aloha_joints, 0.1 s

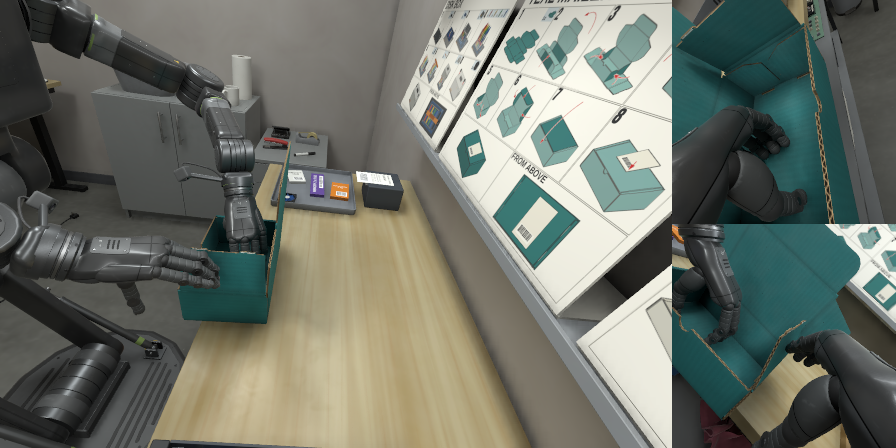R joints 21 58 -54 132 1 -48 58, 393 -152 920, 36 15 -92, 84 37 39, 96, tips 15 -12 123, 21 109 123, 4 106 125, -12 107 122, -28 105 102. L joints 60 32 -86 93 68 -43 -7, 440 21 837, 0 0 -100, -39 92 0, 51, tips 15 -14 124, 21 -80 125, 4 -79 125, -12 -79 122, -27 -82 109. Torso joints 358. Base. Camera 591 -503 1303, 7 83 -55, 99 0 13
[1.049, 0.555, -1.498, 1.619, 1.187, -0.743, -0.118, 0.53, 0.015, -0.014, 0.124, 0.021, -0.080, 0.125, 0.004, -0.079, 0.125, -0.012, -0.079, 0.122, -0.027, -0.082, 0.109, 0.367, 1.019, -0.946, 2.309, 0.020, -0.841, 1.007, 1.00, 0.015, -0.012, 0.123, 0.021, 0.109, 0.123, 0.004, 0.106, 0.125, -0.012, 0.107, 0.122, -0.028, 0.105, 0.102, 0.358, 0.000, 0.000, 0.000]

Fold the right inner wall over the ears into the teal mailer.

[1.035, 0.557, -1.505, 1.606, 1.188, -0.729, -0.132, 0.50, 0.016, -0.016, 0.125, 0.021, -0.080, 0.125, 0.004, -0.078, 0.125, -0.012, -0.080, 0.122, -0.027, -0.082, 0.109, 0.514, 1.074, -1.023, 2.263, 0.279, -0.715, 0.830, 1.00, 0.015, -0.013, 0.123, 0.022, 0.110, 0.123, 0.004, 0.107, 0.125, -0.012, 0.106, 0.122, -0.028, 0.105, 0.102, 0.358, 0.000, 0.000, 0.000]
